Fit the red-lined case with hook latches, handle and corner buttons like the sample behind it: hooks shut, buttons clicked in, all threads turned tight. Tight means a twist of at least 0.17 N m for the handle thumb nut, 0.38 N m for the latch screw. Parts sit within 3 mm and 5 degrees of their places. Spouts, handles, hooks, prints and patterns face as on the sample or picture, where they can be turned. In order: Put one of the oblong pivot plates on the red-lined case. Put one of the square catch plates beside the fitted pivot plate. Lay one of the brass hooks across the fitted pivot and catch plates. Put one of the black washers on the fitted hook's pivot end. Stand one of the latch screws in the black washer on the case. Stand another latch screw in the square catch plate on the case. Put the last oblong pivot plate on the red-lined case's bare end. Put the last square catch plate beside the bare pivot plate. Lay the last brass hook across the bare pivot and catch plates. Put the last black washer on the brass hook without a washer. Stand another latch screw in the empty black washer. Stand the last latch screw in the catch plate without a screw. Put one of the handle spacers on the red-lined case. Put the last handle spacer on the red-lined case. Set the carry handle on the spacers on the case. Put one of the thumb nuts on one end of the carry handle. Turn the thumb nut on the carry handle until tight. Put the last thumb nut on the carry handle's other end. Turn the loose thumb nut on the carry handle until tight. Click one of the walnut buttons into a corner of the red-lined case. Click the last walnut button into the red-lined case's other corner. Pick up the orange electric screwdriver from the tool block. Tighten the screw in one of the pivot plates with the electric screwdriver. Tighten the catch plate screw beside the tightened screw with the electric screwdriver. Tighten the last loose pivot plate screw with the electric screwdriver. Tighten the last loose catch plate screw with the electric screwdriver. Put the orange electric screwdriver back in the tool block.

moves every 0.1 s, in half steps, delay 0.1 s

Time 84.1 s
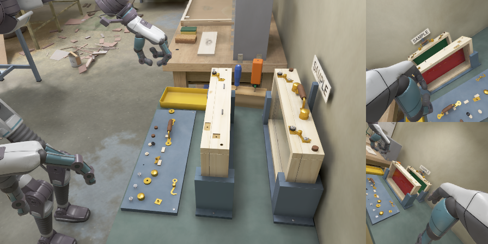C538 R429609340528596510590470532119t521486652i530630654m506630655e281555321 L464617480501600499401501515004t524459633i526424636m509445593e427564598

L455562426e533530428
L472570423e532536421
L482574425e529540421
L485576425e525544422
L488574425e521546421
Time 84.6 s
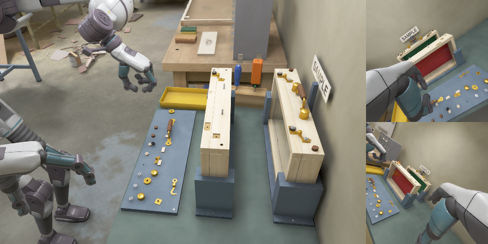C538 R429609340528596510590471532119t521486652i530630654m506630655e281555321 L455635460500600500401500515004t524459633i526424636m509445593e435574577

L489570424e516544422
L487576426e512548421
L487574426e508548422
L488578431e502550425
L489584435e498552432
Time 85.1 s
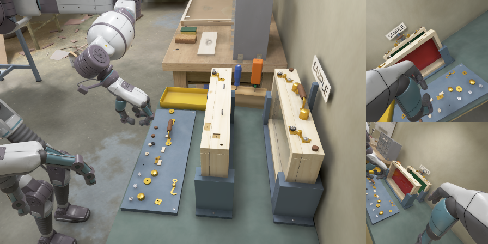C538 R429609340528596510590471532119t521486652i530630654m506630655e281555321 L452657438499600501401499515004t524459633i526424636m509445593e438586556

L492590449e493556445
L493598467e489558463
L497596486e486554480
L500590497e486548491
L500572500e489540497
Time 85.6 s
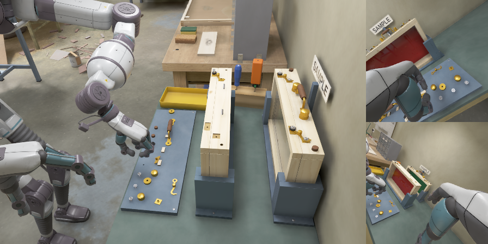C538 R429608340528596510590470532119t521486652i530630654m506630655e281555321 L451680430499600501401499515004t524459633i526424636m509445593e436600546

L499550501e493528499
L501524501
L501508501
hold
hold
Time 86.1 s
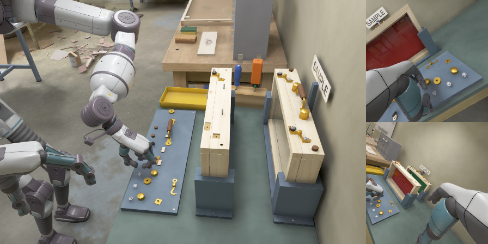C538 R429608340528596510590470532119t521486652i530630654m506630655e281555321 L451689430500600500401500515004t524459633i526424636m509445593e435604545

L499502499
L499506490
L497510483
L497514480
L497520483
L499520490
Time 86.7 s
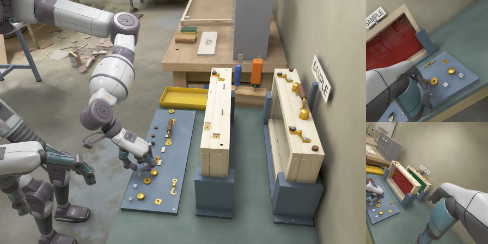C538 R429609340528596510590470532119t521486652i530630654m506630655e281555321 L450692427500600500401500515004t524459633i526424636m509445593e434607541

L499514499
L501508501
hold
hold
hold
